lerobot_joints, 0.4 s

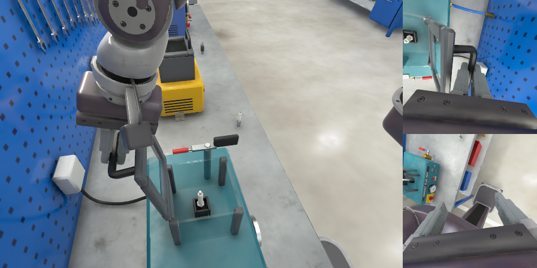R joints -17 -8 -7 147 34 38 143, 272 -41 1379, 12 40 -91, 50 -81 -29, 94. L joints 85 28 17 90 -1 24 -85, 98 694 1274, 2 35 -93, 0 93 35, 12. Torso joints 998. Camera -150 596 1547, 69 -11 -72, -17 -99 -1
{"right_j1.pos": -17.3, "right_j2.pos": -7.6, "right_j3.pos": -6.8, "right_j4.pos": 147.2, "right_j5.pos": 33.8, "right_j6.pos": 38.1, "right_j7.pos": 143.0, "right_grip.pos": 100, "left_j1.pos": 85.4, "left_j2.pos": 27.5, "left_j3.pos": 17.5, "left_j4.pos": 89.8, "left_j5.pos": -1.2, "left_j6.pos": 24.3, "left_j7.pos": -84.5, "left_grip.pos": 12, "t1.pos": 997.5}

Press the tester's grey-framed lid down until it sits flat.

{"right_j1.pos": -17.2, "right_j2.pos": -7.7, "right_j3.pos": -6.7, "right_j4.pos": 147.2, "right_j5.pos": 33.9, "right_j6.pos": 38.1, "right_j7.pos": 142.8, "right_grip.pos": 100, "left_j1.pos": 85.4, "left_j2.pos": 24.2, "left_j3.pos": 18.8, "left_j4.pos": 93.4, "left_j5.pos": -0.7, "left_j6.pos": 21.5, "left_j7.pos": -84.9, "left_grip.pos": 0, "t1.pos": 997.6}
